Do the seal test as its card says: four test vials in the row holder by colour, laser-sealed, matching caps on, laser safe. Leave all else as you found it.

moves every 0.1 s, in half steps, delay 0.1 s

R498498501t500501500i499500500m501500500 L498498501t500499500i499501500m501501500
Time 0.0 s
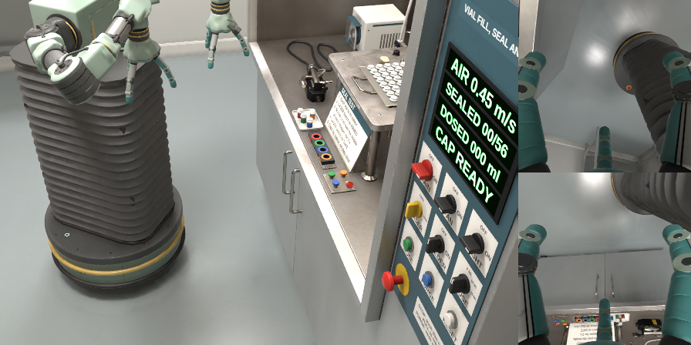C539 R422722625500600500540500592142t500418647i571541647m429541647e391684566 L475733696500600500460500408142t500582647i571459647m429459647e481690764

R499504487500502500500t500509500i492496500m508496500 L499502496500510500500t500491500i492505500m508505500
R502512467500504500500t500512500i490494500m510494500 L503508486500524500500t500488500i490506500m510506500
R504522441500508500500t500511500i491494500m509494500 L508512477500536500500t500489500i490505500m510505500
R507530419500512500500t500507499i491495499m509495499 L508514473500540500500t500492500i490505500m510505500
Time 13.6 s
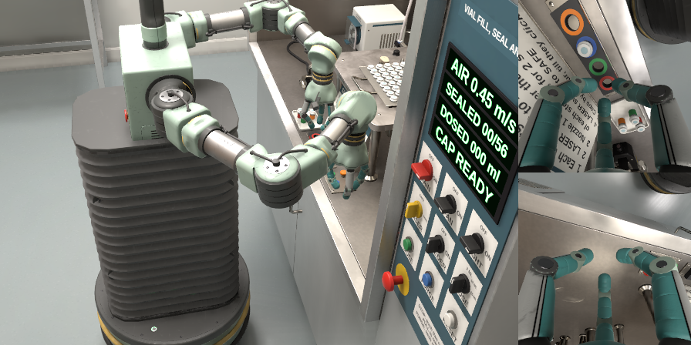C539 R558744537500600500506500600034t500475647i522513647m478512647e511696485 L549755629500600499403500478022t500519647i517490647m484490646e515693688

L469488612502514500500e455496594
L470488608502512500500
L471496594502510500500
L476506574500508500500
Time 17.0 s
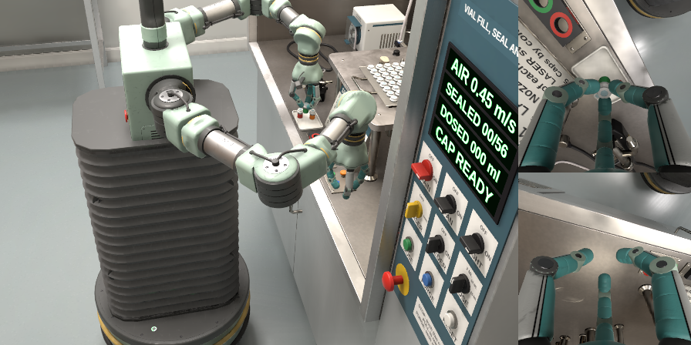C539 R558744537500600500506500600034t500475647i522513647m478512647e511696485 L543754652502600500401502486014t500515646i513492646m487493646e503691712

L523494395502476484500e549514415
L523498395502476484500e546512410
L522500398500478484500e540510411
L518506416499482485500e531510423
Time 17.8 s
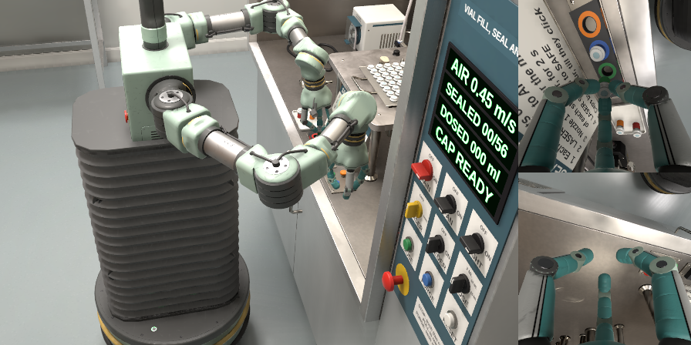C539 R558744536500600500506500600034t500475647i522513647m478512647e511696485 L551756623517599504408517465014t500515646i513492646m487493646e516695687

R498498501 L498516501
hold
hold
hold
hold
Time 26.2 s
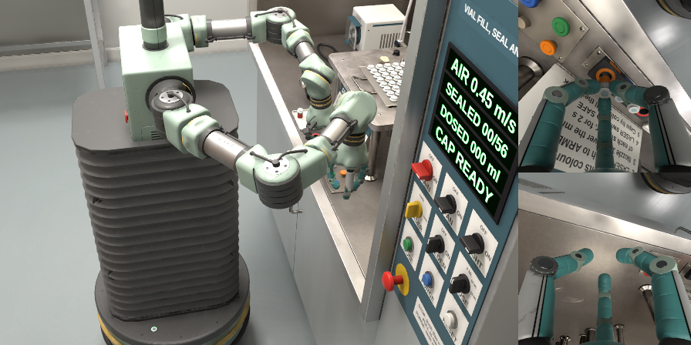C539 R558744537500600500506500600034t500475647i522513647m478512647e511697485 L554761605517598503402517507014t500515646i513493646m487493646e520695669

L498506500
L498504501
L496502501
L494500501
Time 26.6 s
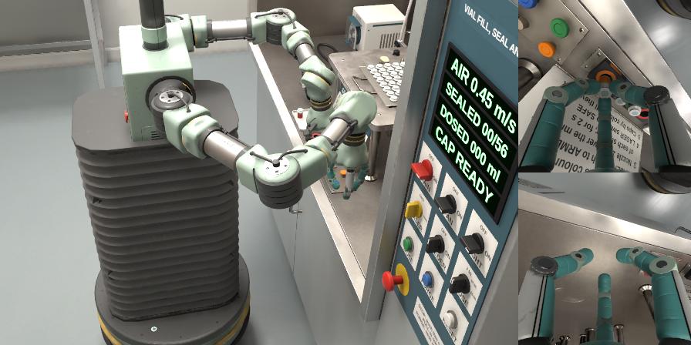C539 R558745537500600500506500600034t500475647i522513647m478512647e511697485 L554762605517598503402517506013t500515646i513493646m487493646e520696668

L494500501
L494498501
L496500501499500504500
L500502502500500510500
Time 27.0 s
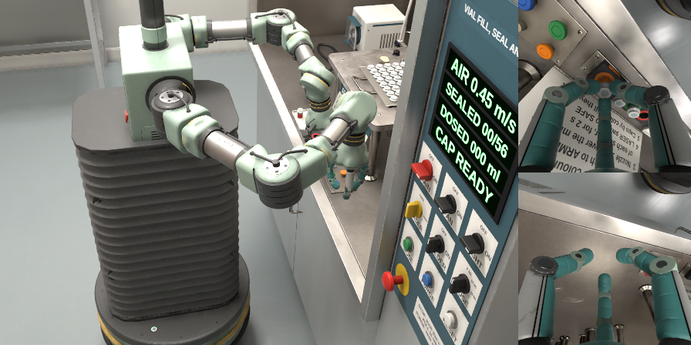C539 R558744537500600500506500600034t500475647i522513647m478512647e511697485 L554763605517598503402517507013t500515646i513493646m487493646e520696669

L503506503498500516500
L506508501498500518500
L508508502498500518500
L505508503498500518500
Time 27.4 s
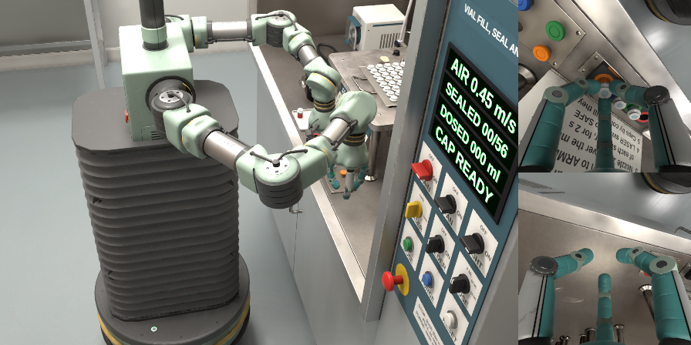C539 R558744537500600500506500600034t500475647i522513647m478512647e511697485 L554764605510599503401510506013t500515646i513493646m487493646e520697667

L503504503497500514500
hold
hold
hold
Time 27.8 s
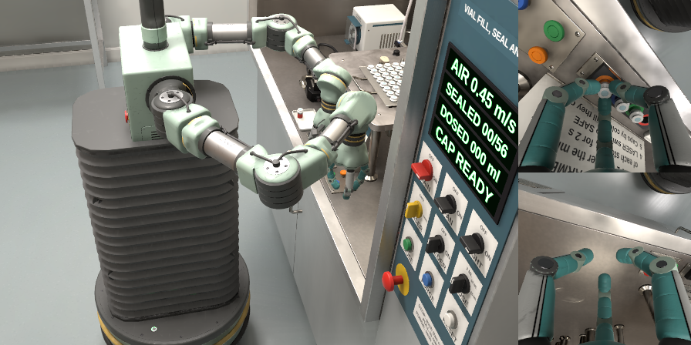C539 R558745537500600500506500600034t500475647i522513647m478512647e511697485 L555766605500600501400500506013t500515646i513493646m487493646e520699665

L498498501t500494497i492505496m508505496
Lt500499499i499501499m501501499
Lt500501500i501499500m499499500
L498492501t500502500i502498500m498499500
L497474503
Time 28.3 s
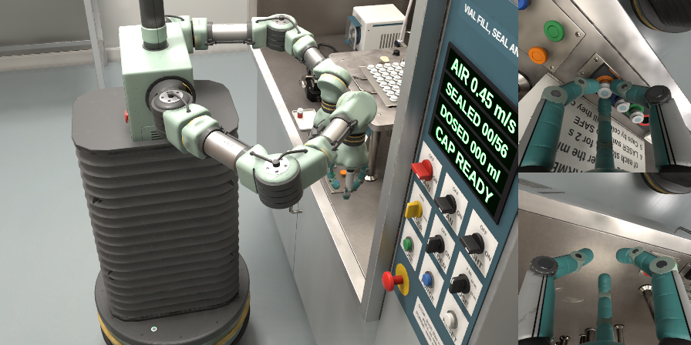C539 R558744537500600500506500600034t500475647i522513647m478512647e511697485 L555766605500600501400500506017t500516646i514492646m486492646e520699665

L496454507
L489448530500498500500t500501500i501499500m499499500
L482454559500496500500t500501500i502499500m498499500
L474470592500492500500t500502501e486490591
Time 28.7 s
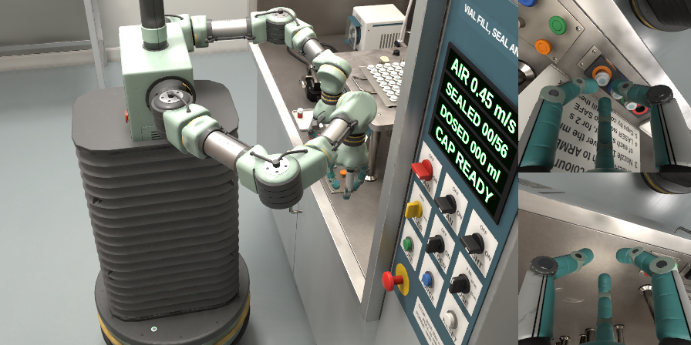C539 R558745536500600500506500600034t500475647i522513647m478512647e511697485 L555759608500600501400500506020t500518646i516491646m485491646e520694667

L469480610500490500500m499499501
L466490617500490500500
L468490618500490500500
L466490617500490500500
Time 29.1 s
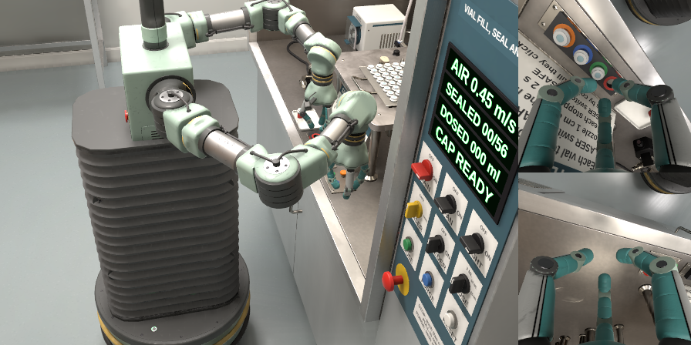C539 R558744537500600500506500600034t500475647i522513647m478512647e511696485 L550755625501600501400501501023t500519647i517490646m483490647e516692686

L466490617500490502500
L465490619500490502500
L468492618500490502500e442504595
L470498606500490500500
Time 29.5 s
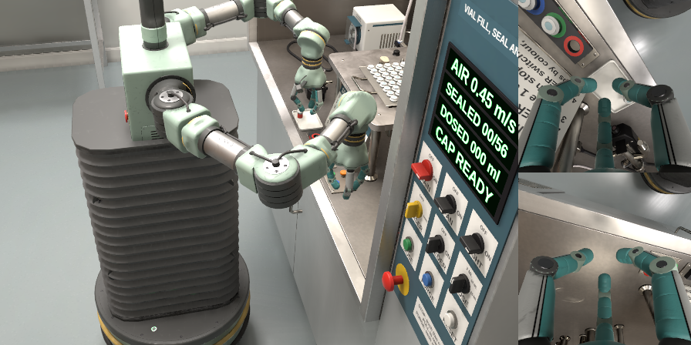C539 R558744537500600500506500600034t500475647i522513647m478512647e511697485 L543754649500600500400500494023t500520647i517490646m483490647e507691706

L475506587500492500500
L485518554
L492528525
L497524505
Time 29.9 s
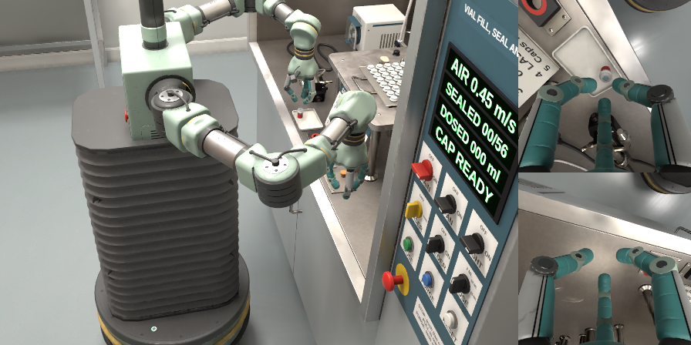C539 R558744537500600500506500600034t500475647i522513647m478512647e511696485 L540756664501600500401501489023t500520647i517490646m483490647e497692720

hold
L498500500
hold
hold
L498514501
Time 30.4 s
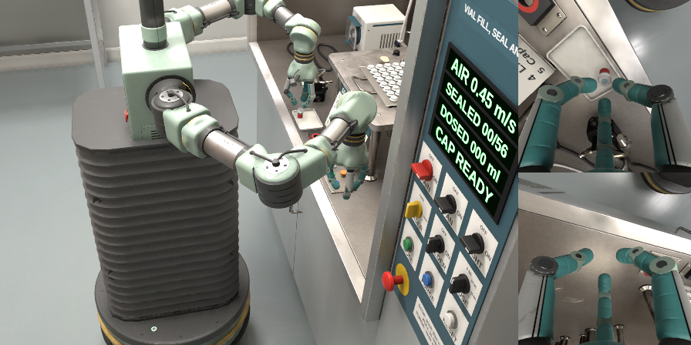C539 R558745537500600500506500600034t500475647i522513647m478512647e511696485 L540758664500600500401500489023t500520647i517490646m483490647e497694720

L498528501
L498538501
L498534501
L498522501
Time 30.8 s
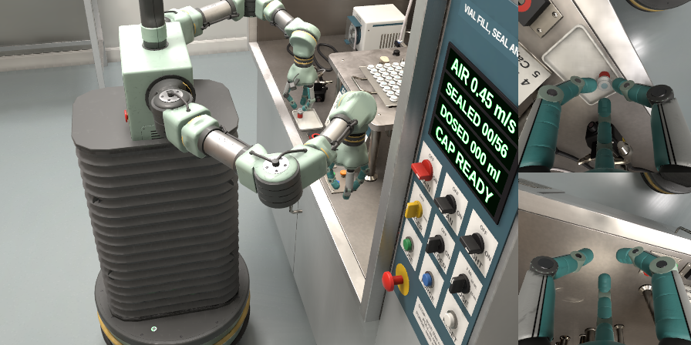C539 R558744537500600500506500600034t500475647i522513647m478512647e511696485 L540763664500600500401500489023t500520647i517490646m483490647e497697720

hold
hold
hold
Lt500496500i498502501m504503500
Lt500495500i497502501m505503500
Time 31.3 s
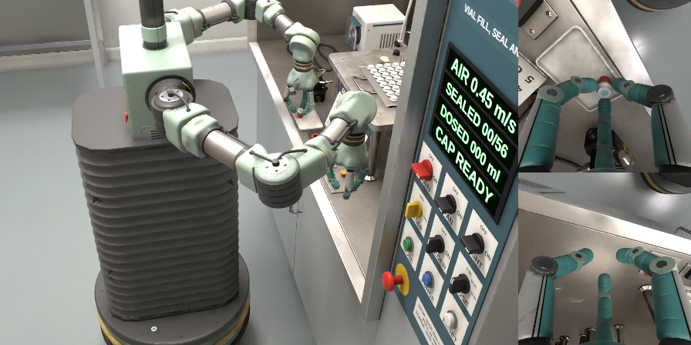C539 R558744537500600500506500600034t500475647i522513647m478512647e511696485 L540766664500600500401500489023t500520647i517490646m483490647e498699720

Lt500495500i496502500m505503500
Lt500496500i495503500m504502500
Lt500497499i496502498m504502498
Lt500494497i492505496m509505495
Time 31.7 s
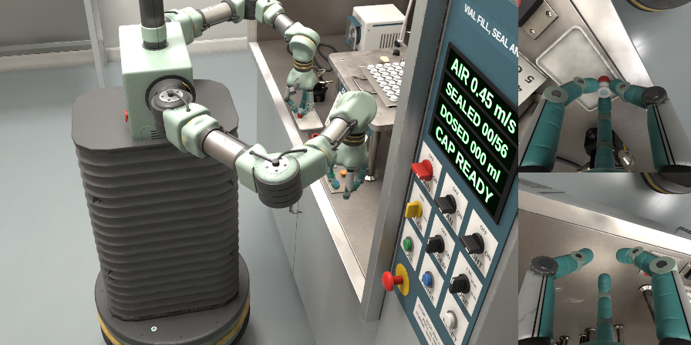C539 R558744537500600500506500600034t500475647i522513647m478512647e511696485 L540766664500600500401500489016t500515647i515492648m486492648e498699720

L498494501t500491495i488507493m512507492
L498474501
L499448498m511506494
L503432480501496496500i489506494
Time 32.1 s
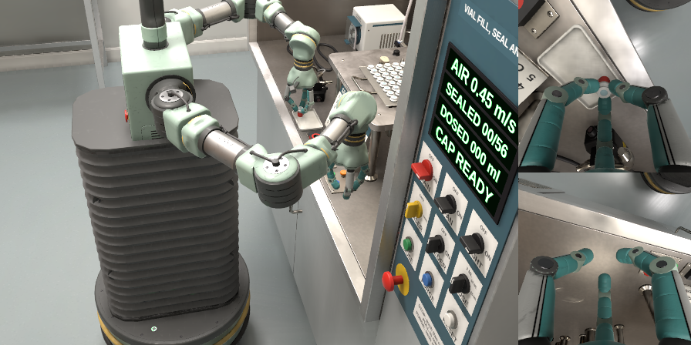C539 R558745537500600500506500600034t500475647i522513647m478512647e511696485 L540765664500600500401500489014t500514646i514492647m488493646e497698720

L509430455499490494500
L519452422501482488500
L527476397502476484500
L532494382502472482500e561510408
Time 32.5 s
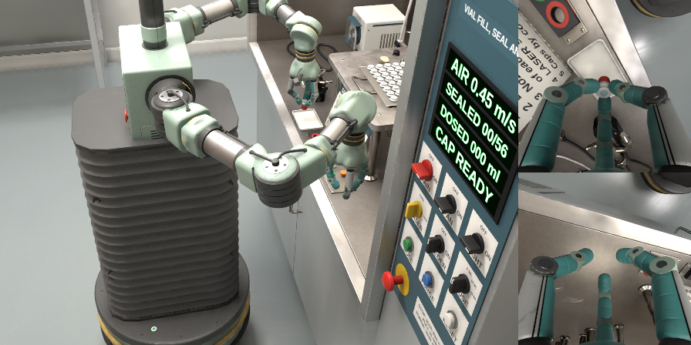C539 R558744537500600500506500600034t500475647i522513647m478512647e511696485 L542753654505600501402505482014t500514646i514492647m487493647e501691715

L530500382500472482500e559518401
L523512405500478484500
L516524434499484487500
L507536469
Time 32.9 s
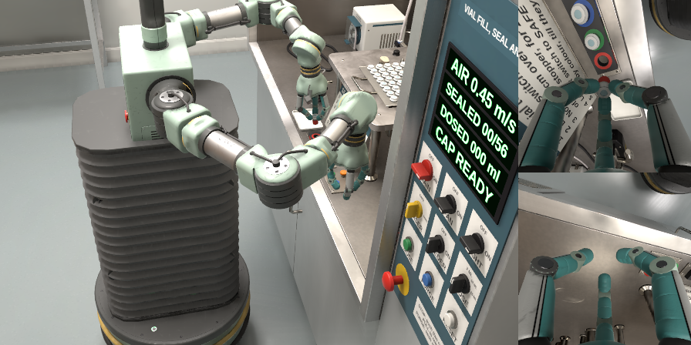C539 R559745536500600500506500600034t500475647i522513647m478512647e511696485 L548754634515599503407516466014t500514646i514492647m487493647e511693698

L500540490
L498528501
hold
L498500501
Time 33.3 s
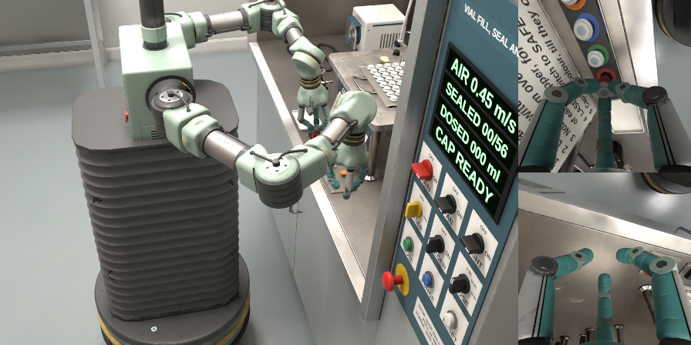C539 R558744537500600500506500600034t500475647i522513647m478512647e511696485 L549761631517599503408517464014t500514646i514492647m487493647e513698695

hold
hold
Lt500491495i487508493m512508493
L498502501t500489495i486509492m514508492
L498506501t500489494i485509491
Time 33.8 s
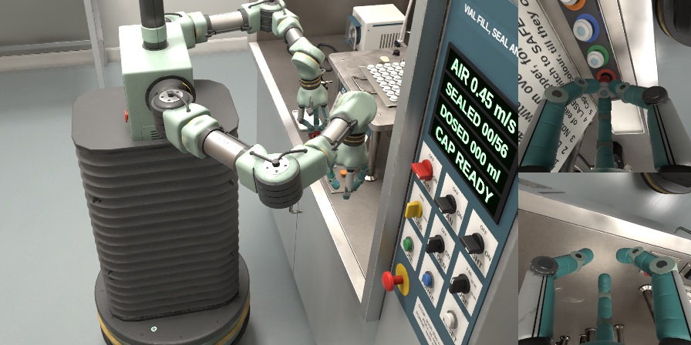C539 R558744537500600500506500600034t500475647i522513647m478512647e511696485 L549761631517598503408517464014t500514646i514492647m487493646e513698695

L498508501m515508491
L498506501
L496502501
L494500501
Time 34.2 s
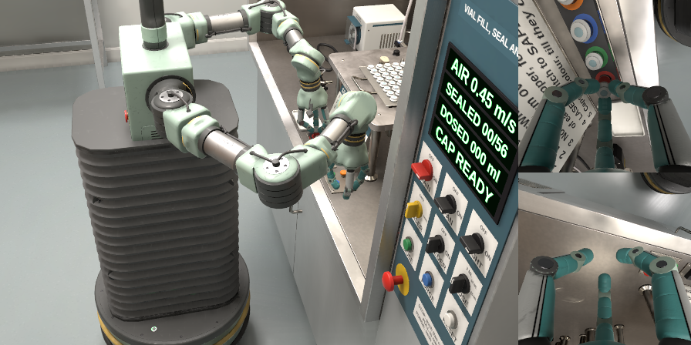C539 R558745537500600500506500600034t500475647i522513647m478512647e511696485 L549763631517599503408517464013t500514646i514492646m488493646e513699695

L494498501
L494498501
L496500501499500504500
L500504502498500510500
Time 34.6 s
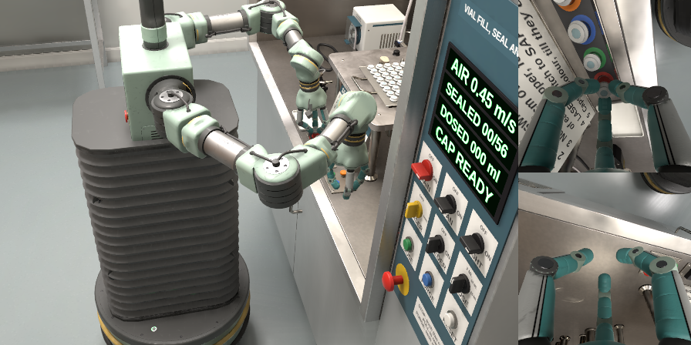C539 R558744537500600500506500600034t500475647i522513647m478512647e511696485 L548763631517598503408517464013t500514646i514492646m488493646e513699695

L503506503494500515500
L505508503493500519500
L507508504493500519500
L507508504495500519500
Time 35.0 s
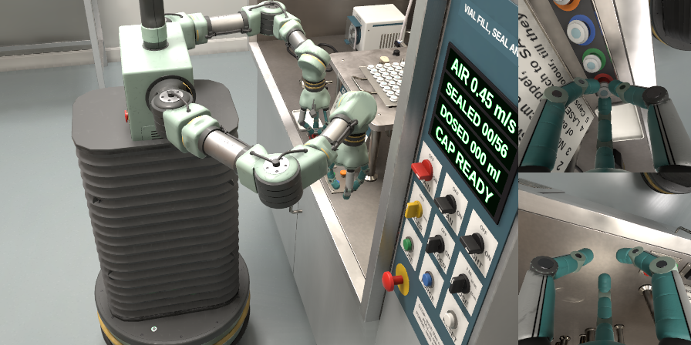C539 R558745537500600500506500600034t500475647i522513647m478512647e511696485 L549764632507600500407507464013t500514646i514492646m488493646e513700694

L503504503497500514500
hold
hold
hold
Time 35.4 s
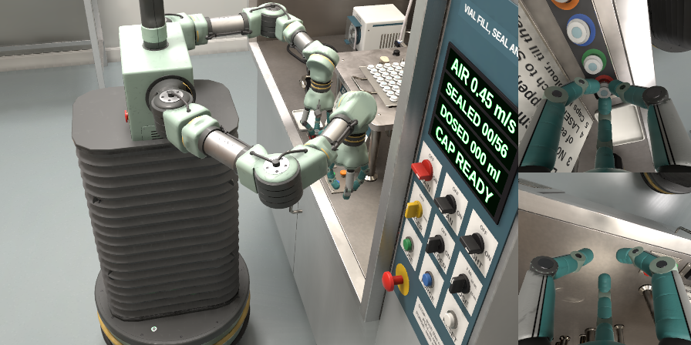C539 R558745537500600500506500600034t500475647i522513647m478512647e511696485 L550765632499600498407499464013t500514646i514492646m488493646e514701693

L498498501t500494497i492505496m508505496
Lt500499500i499501500m501500500
Lt500501500i501499500m499499500
L498494501t500502500i502499500m498499500
L498474501t500503499i503498499m497498499
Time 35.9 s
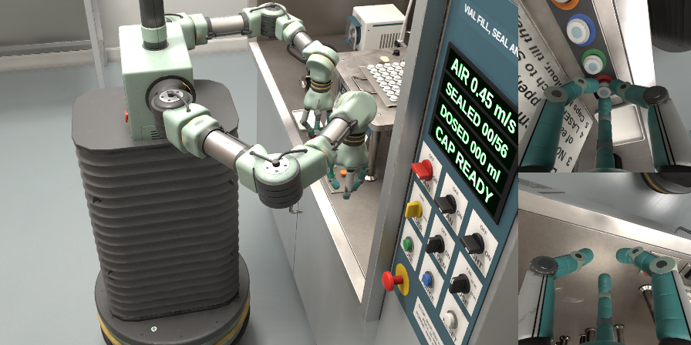C539 R558744537500600500506500600034t500475647i522513647m478512647e511696485 L550766632500600498407499464016t500515647i515492647m487493647e514702693

L498448501t500507500i506497500m493496500
L497422503t500515500i512493500m487492500
L498410510500498500500t500522500i518489500m481489500e495450505
L499416522498492501500t500525500i522487500m478487500
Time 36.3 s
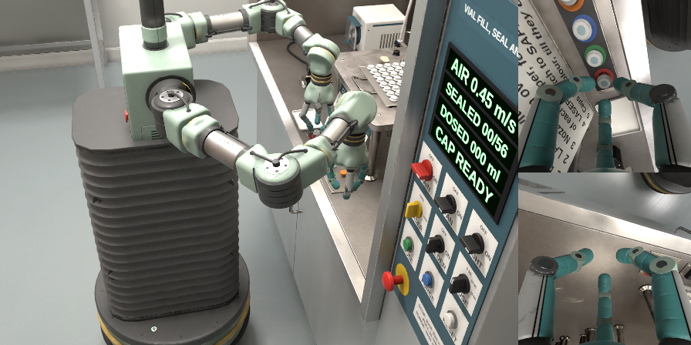C539 R558745537500600500506500600034t500475647i522513647m478512647e511696485 L550760632500600498407499464027t500521646i519489647m482490646e514696693

L501436539496484501500t500526500i523486500m476486500
L502458558495472503500t500525500i524486500m476486500
L503476575495464505500t500526500i524486500m476486500
L505488583492460506500t500516500i517490499m483490499
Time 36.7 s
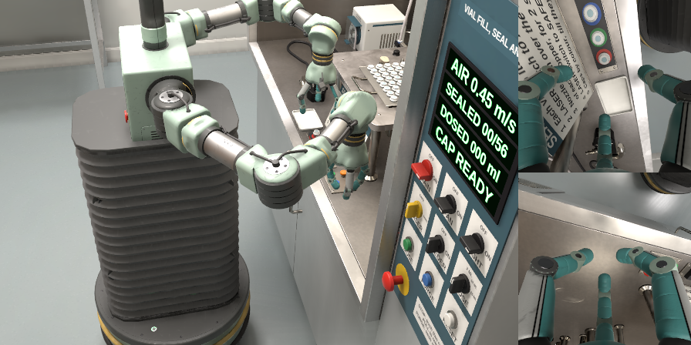C539 R558744537500600500506500600034t500475647i522513647m478512647e511697485 L550746638499600496411498455096t500557647i548472647m452472647e511690698

L505494590493460504500t500510500
L505498590493458504500t500505499
L512492595493456504500t500503500i503496499
L521488602491452504500t500501500i504493498
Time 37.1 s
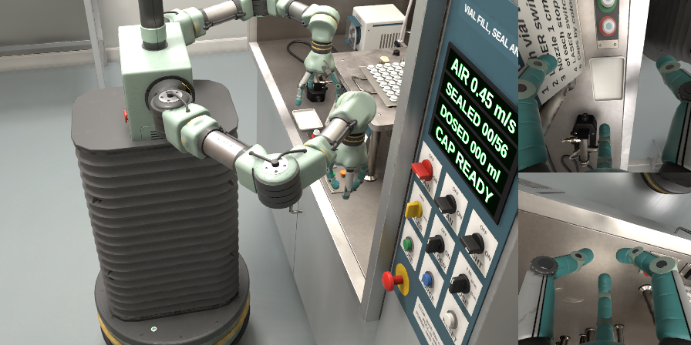C539 R558744536500600500506500600034t500475647i522513647m478512647e511697485 L550745651497600493422493438131t500575647i563467648m435463647e505691709

L528486607488450505500t500499500i506491497
L534482613486448505500t500499500i508489495e462512548
L542476617484446506500i509488494
L504502499500502500500i510487493 B500500500
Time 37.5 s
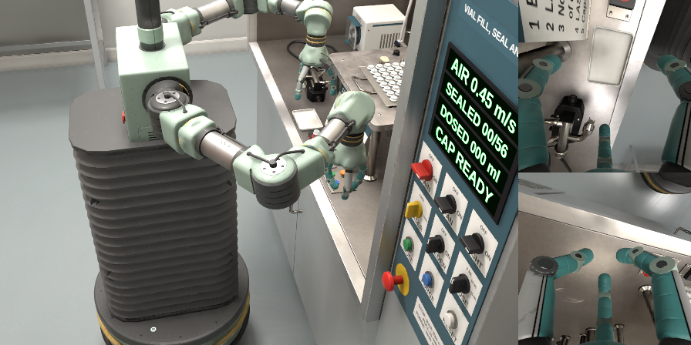C539 R557744536501600500506500600034t500475647i522513647m478512647e512697486 L547747664497600491438491422129t500576647i560470650m435462646e497694719

Li511486493
L504490456i511489494
Li512497496
Li515497495
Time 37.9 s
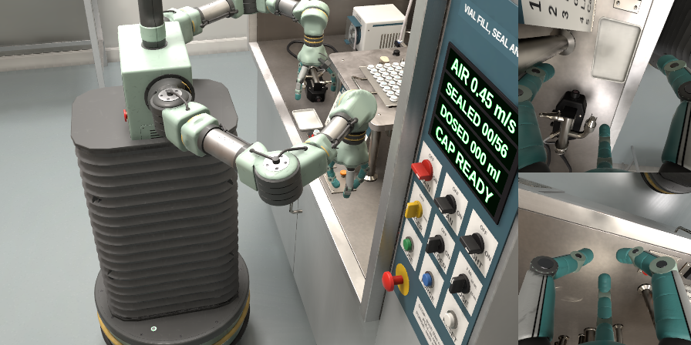C539 R559745538500600500506500600034t500475647i522513647m478512647e512697486 L547748668500600492440494420132t500576647i557458647m435462646e497694720

L499494494i517498495
L481492495497500505500i518499495
L463488499497494505500i519500495
L451484515495486505500i517501495
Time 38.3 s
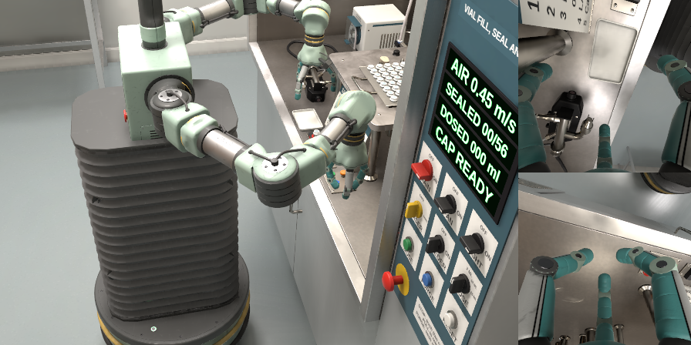C539 R558744537500600500506500600034t500475647i522513647m478512647e511697485 L547748667499600491441492419133t500576647i559456646m435462646e496695721

L454484538495478505500i507503498
L470486567492470506500i494505503
L488488584492464506500i490504504
L502488593490460508500i491503504
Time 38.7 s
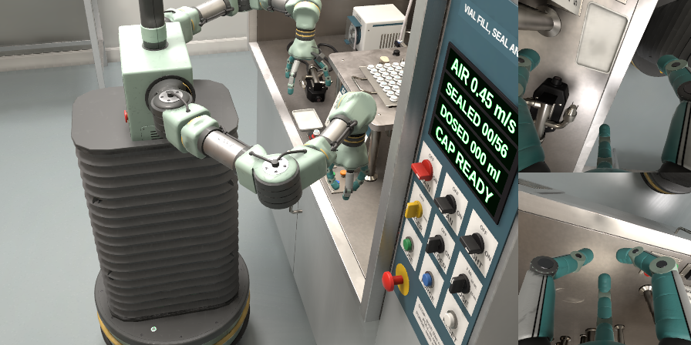C539 R558744536500600500507500600034t500475647i522513647m478512647e511696485 L539745672497599487453487413141t500576647i575459643m435462646e489695728

L513490592490460508500
L524492588490460506500
L537494585492462506500
L553496581493464504500i499500500
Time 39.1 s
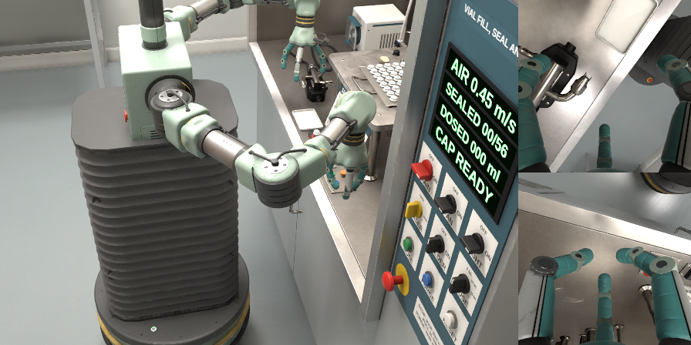C539 R558744537500600500506500600034t500475647i522513647m478512647e511696485 L541744689497598479477479405135t500575647i566462646m435462646e481696734

L562500577495466505500
L564508569495468505500
L554516556495474505500
L533526533498484501500
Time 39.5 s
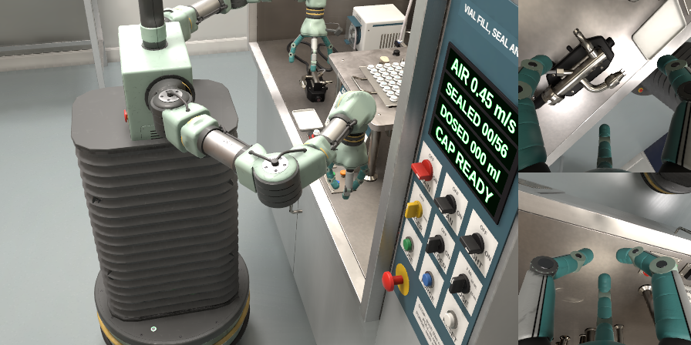C539 R558744537500600500506500600034t500475647i522513647m478512647e511696485 L552744704498596474500474403135t500575647i565462646m435462646e484695732

L511532513
L500522502
hold
hold
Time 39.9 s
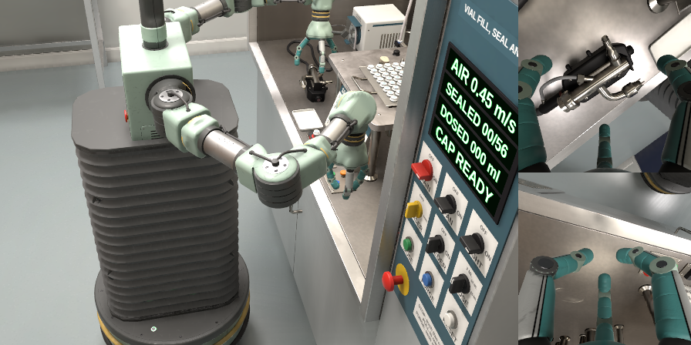C539 R558745537500600500506500600034t500475647i522513647m478512647e511696485 L557749708499596472507473404135t500575647i565462646m435462646e487698730

hold
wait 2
L499498498
hold
hold
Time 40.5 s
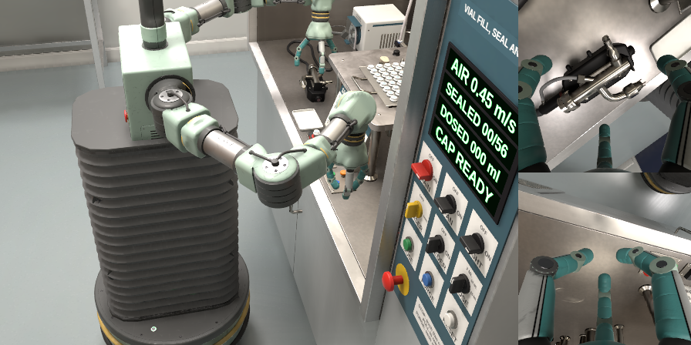C539 R558744537500600500506500600034t500475647i522513647m478512647e511696485 L557750708499596473507473404135t500575647i565462646m435462646e487698730

hold
L492512498
L488528499500498498500
L487542495
L492546492
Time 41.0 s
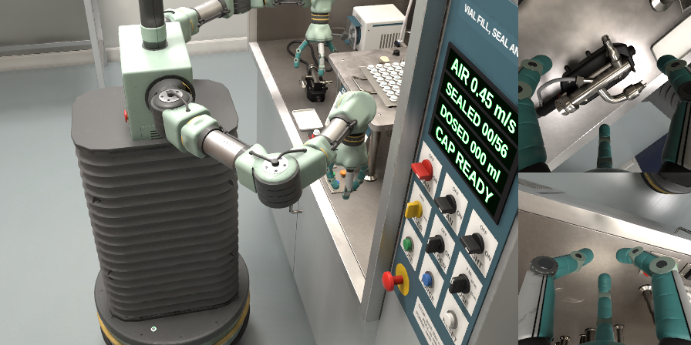C539 R558744537500600500506500600034t500475647i522513647m478512647e511696485 L556751708499596473507473404135t500575647i565462646m435462646e486699731

L495548486
L497548485
L497542485
L498534489
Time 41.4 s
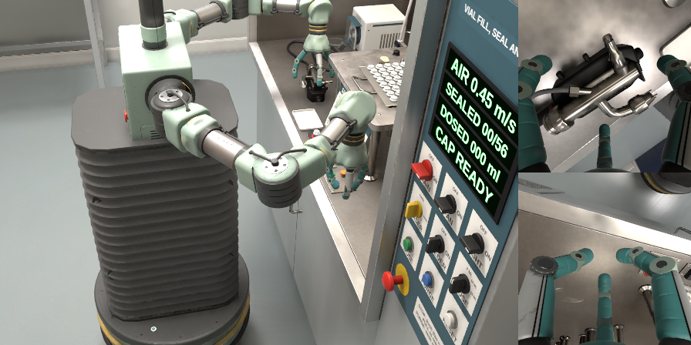C539 R558744537500600500506500600034t500475647i522513647m478512647e511696485 L555761706500596473508473404135t500575647i565462646m435462646e485705731

L497520495
hold
hold
L498498500
